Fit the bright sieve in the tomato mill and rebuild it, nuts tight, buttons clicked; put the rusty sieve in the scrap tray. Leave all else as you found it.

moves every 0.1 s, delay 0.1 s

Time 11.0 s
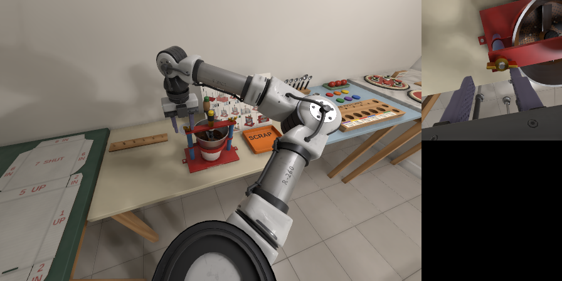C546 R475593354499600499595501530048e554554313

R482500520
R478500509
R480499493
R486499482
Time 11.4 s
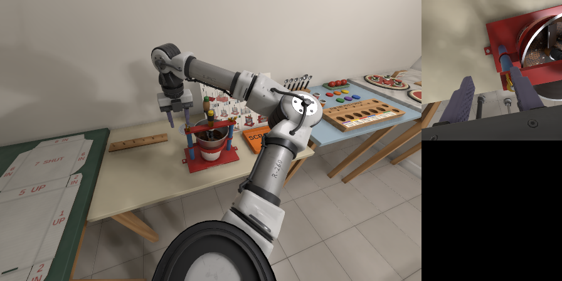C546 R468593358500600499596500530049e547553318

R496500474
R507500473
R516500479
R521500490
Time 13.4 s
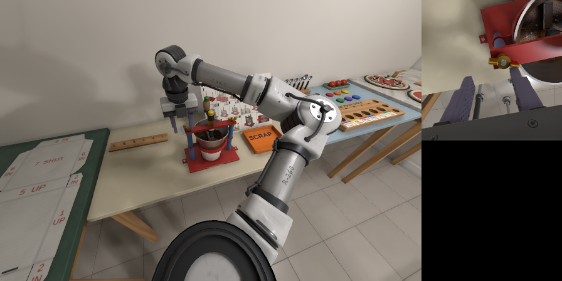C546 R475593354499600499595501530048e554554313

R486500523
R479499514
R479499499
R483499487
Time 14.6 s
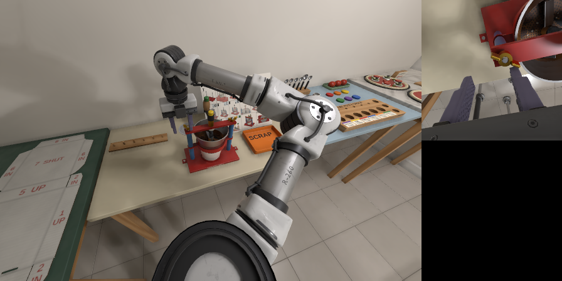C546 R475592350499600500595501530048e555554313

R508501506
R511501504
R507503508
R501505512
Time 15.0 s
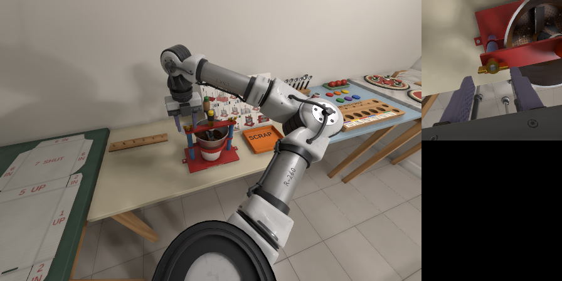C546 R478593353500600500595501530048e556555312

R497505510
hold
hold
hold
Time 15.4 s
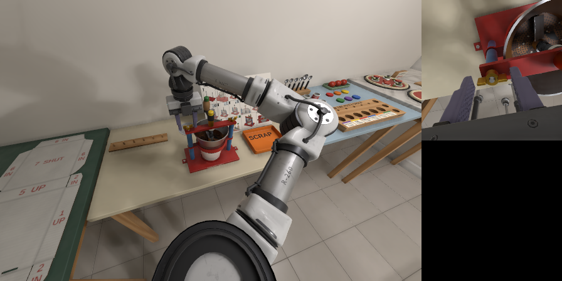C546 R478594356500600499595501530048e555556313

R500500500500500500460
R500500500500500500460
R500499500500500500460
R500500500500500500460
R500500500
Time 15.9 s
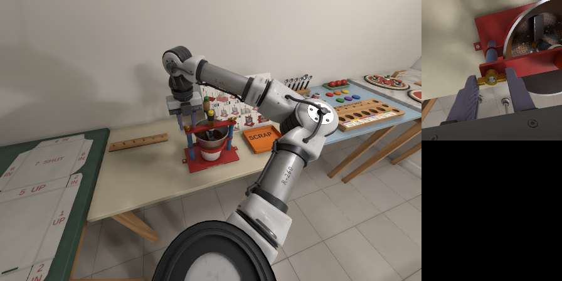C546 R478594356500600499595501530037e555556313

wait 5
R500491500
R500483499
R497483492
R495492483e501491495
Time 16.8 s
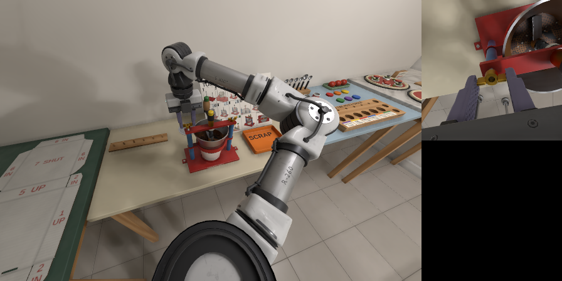C546 R478589355499600499595501530037e554554313

R492507474500499500500
R490520469
R489535468
R489543471499499500500
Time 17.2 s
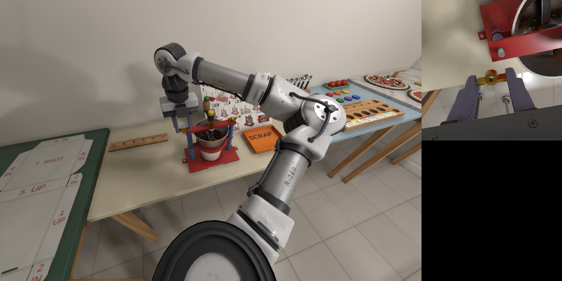C546 R474596343500600500595500530037e557554311

R489548473
R488548476500499500500
R486549480500499501500
R485550484
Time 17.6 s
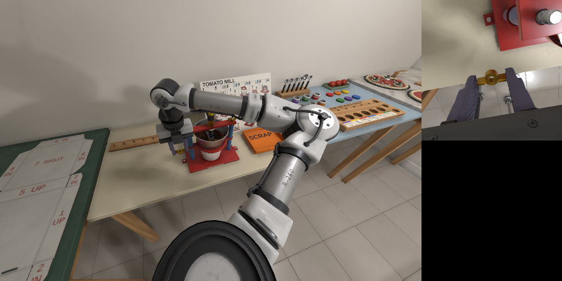C546 R469613334500600500595500532037e557562314

R484551488500499500500
R484548492500499500500
R487540495
R490530497
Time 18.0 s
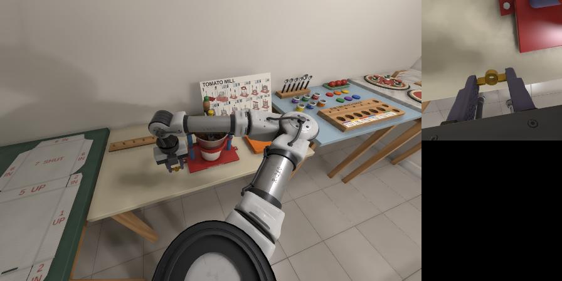C546 R463633330500600499594501533037e552570319

R495516498
hold
hold
hold
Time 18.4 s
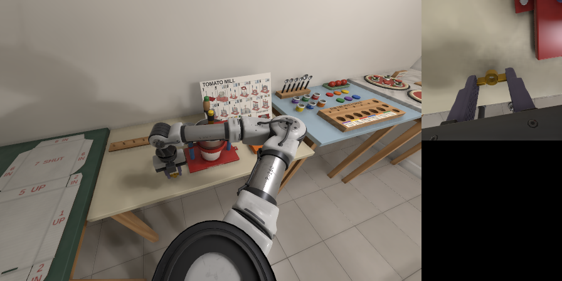C546 R461639329499600499594501533037e551572320

hold
R500507500
R500513500
R500515500
R500511500500500500511
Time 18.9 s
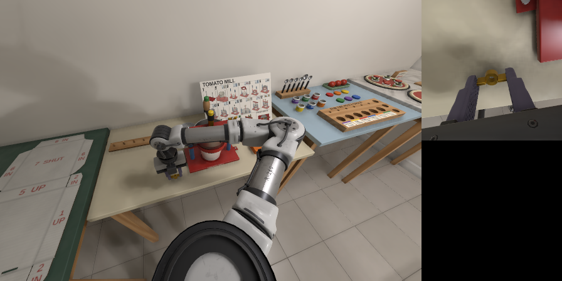C546 R461643329500600499594501533037e551574321

R500507500
hold
hold
hold
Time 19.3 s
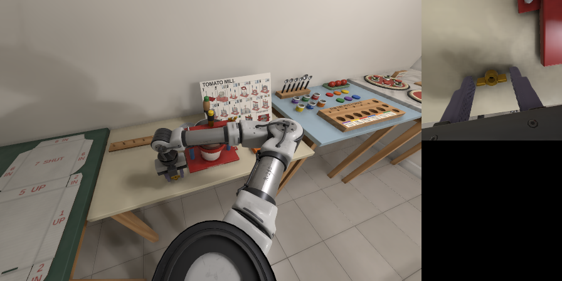C546 R461645329500600499594501533048e551575321

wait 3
R500488500
R502475500
R510462500
R519457501
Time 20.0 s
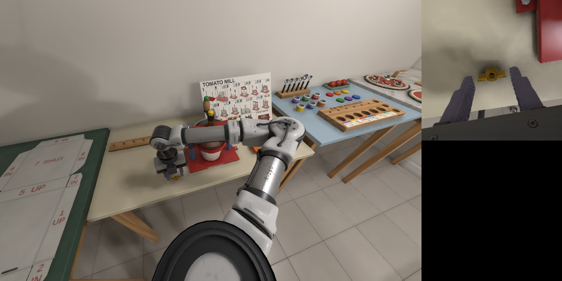C546 R463636329499600499594501533048e552571319

R527455503
R531456503500501500500
R534457504
R535457505
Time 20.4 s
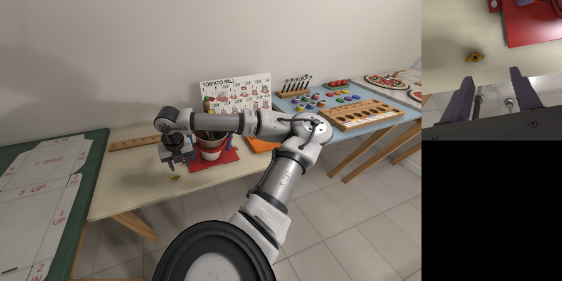C546 R473620330499600500595501532048e563563309

R536459508
R537461510500501499500
R538465515
R539469521
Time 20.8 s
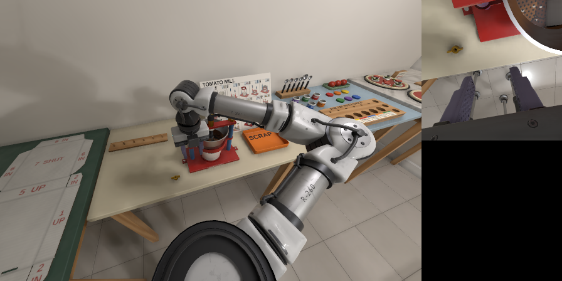C546 R489602334499600500595501531048e571559298

R540474527500501500500e510488479
R540478531e507481479
R539482535e503485487
R537485538
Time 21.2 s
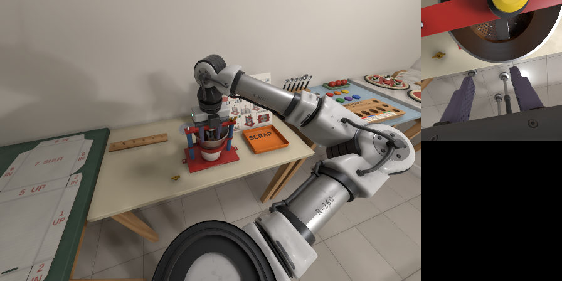C546 R504594344499600500595501531048e574554290

R536488540500501499500
R535488541
R534489542
R531491541501500500500
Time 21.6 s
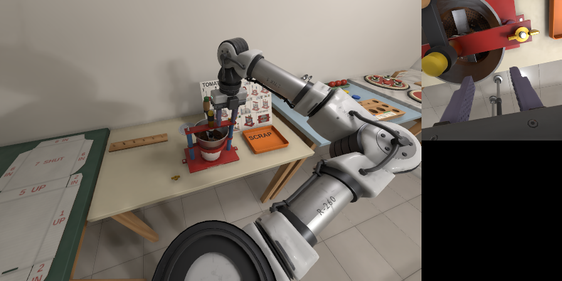C546 R518588360499600499595501530048e572555293

R525493535
R518495526
R509497515
hold
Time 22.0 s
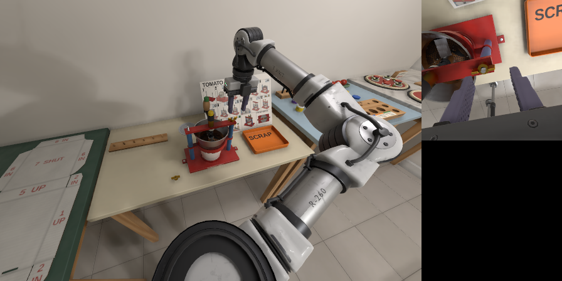C546 R528586373499600500595501530048e569555297

hold
hold
hold
R504504493
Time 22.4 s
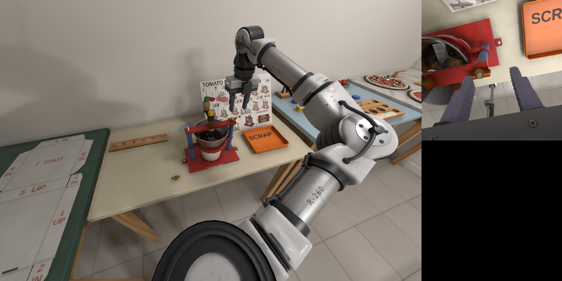C546 R528586373499600500595501530048e569555297

R508509486500501499500
R511513483
R509515485
R505517491
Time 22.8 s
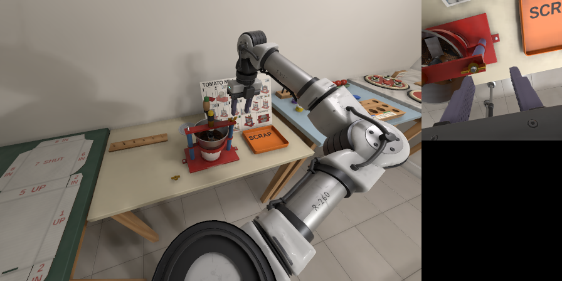C546 R532590367500600500596500529048e574557292

R503516496
R504511502
R508504507
R507500510
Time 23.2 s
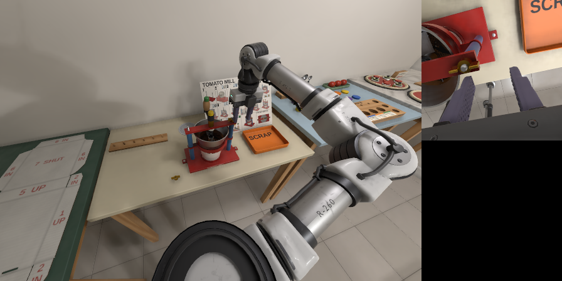C546 R533595367500600500596500529048e575560291

R505500511
R501500513
R499500513
R499500511
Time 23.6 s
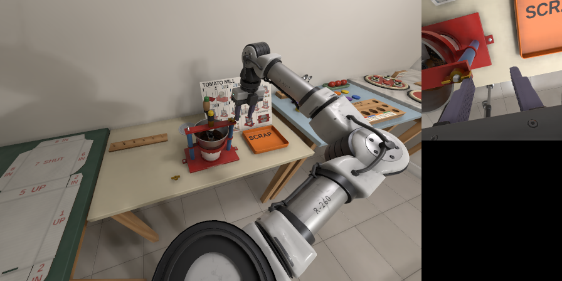C546 R535595371500600499596500530048e573560295

hold
hold
hold
R495499506
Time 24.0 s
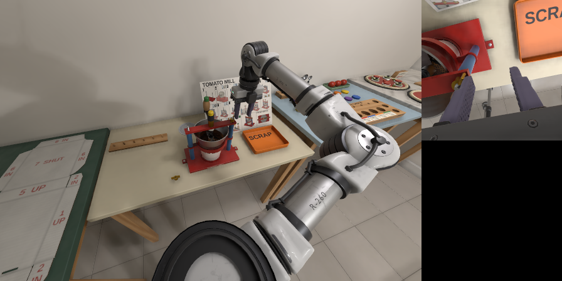C546 R535595373500600500596500529048e573559295

R489499512
R482500511
R480500503
R482500491
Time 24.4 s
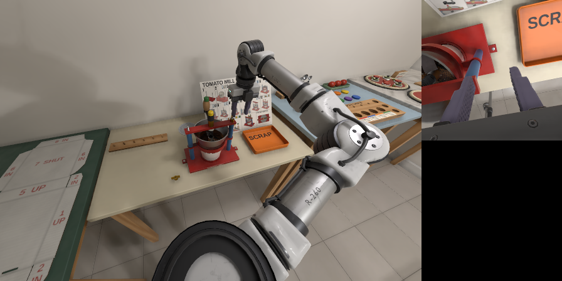C546 R530595377500600500596500529047e570559299

R487500481
R499500474
R510500474
R519500483
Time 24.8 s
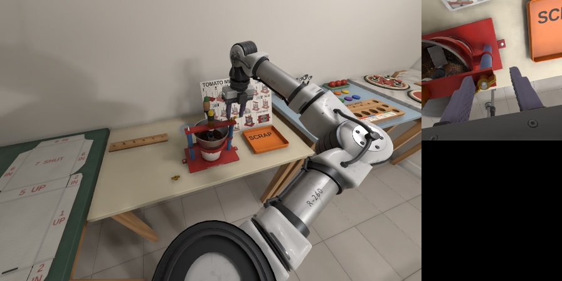C546 R527594369500600500596500529048e574559294

R522500495
R519500509
R514499520
R502499526
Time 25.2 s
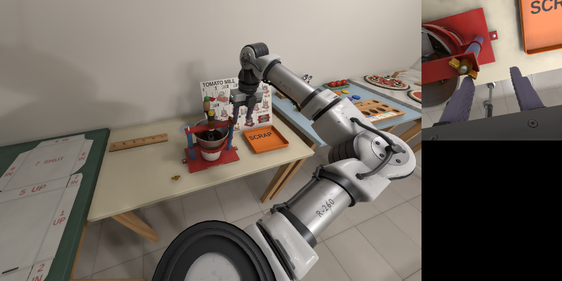C546 R534594369500600500596500529048e575560293

R491500526
R482500519
R478500507
R481500492501500500500
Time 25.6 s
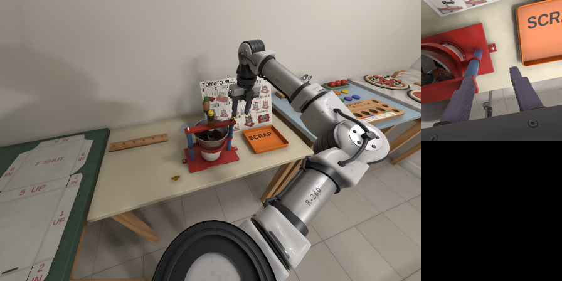C546 R529594377500600499596500529047e569559300

R486500481
R497500474e512497482
R507500474
R518499481
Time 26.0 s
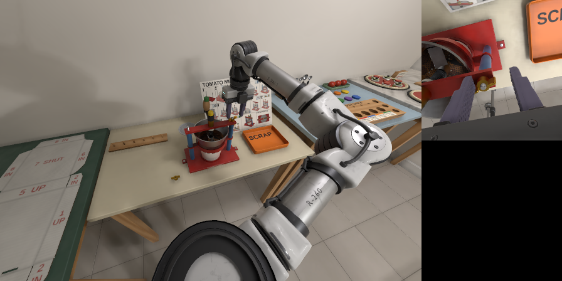C546 R527594370500600501596500529048e573558294

R522499492
R520500506
R514500517
R504500526
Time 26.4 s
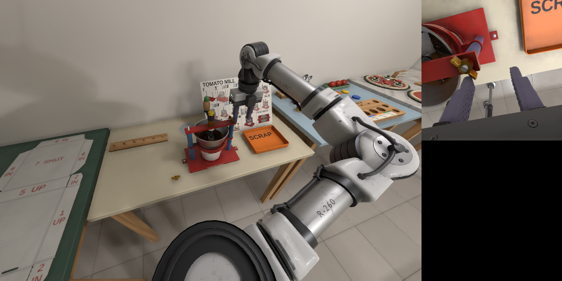C546 R534594369499600500596500529048e575559292

R493500527
R484500521
R479500510
R480500495
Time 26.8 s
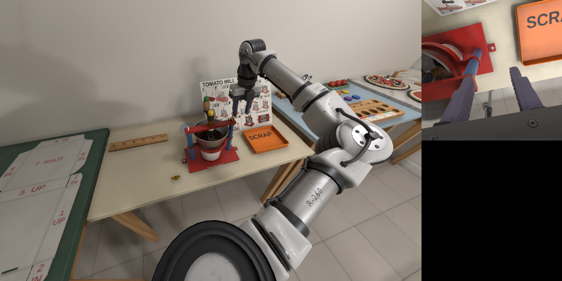C546 R531594377500600500596500529048e569558299

R484499483
R494500475
R505500473
R516500479
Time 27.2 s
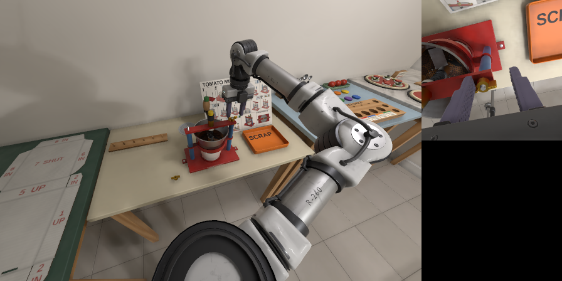C546 R527594369500600501596500529048e573558295

R522499488
R521500503
R516500515
R506500525
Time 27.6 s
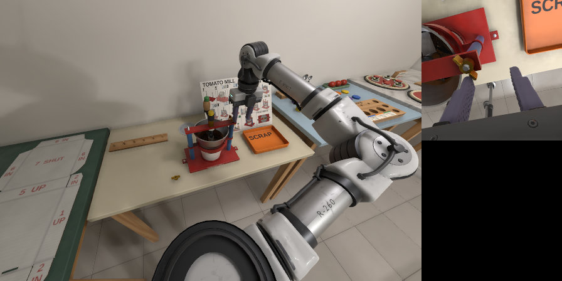C546 R534594368499600500596500529048e575559292

R496499527
R486499522
R479500512
R479500498
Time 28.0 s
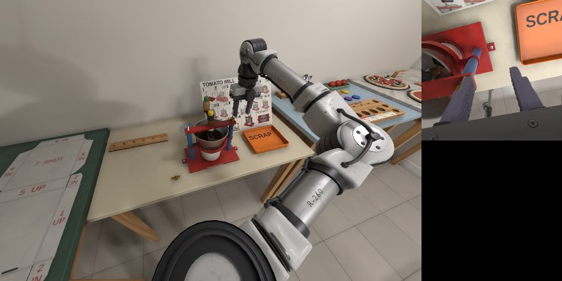C546 R530593377500600500596500529047e569558299

R483500486
R493500476
R503500473
R514500477
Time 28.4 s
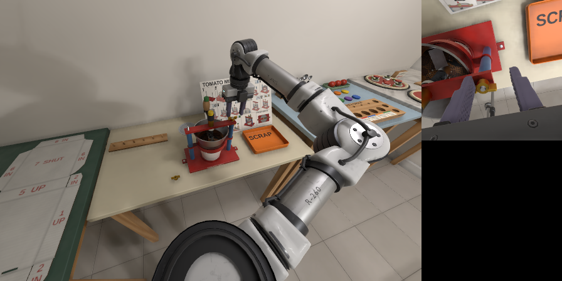C546 R526593371500600501596500529048e572558295

R521500486
R521500501
R517499513
R509499523
